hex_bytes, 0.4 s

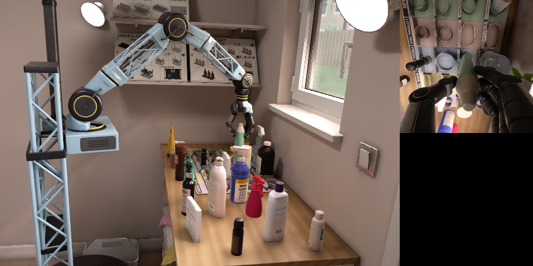R 230 433 1683, 1 100 1, 99 -2 16, 42, tips 0 -31 176, 30 24 178, 0 34 178, -30 24 178. Camera 644, 1 25 97, 100 -4 0

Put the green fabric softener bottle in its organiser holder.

7FE7F4840800800800D26800800800800800800800800800800800800
